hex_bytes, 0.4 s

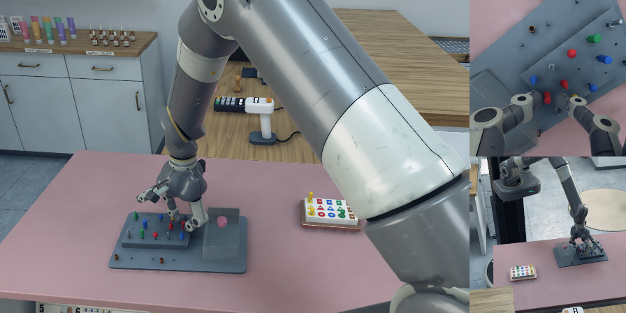R -117 640 692, -6 100 4, -75 -7 65, 16, tips 0 -20 176, 30 125 157, 0 19 178, -30 125 157. Base. Camera 697, 1 55 84, 100 -1 0

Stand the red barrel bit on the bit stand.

800800800800800800F7C8008378018008008008007C9801800800800800800800
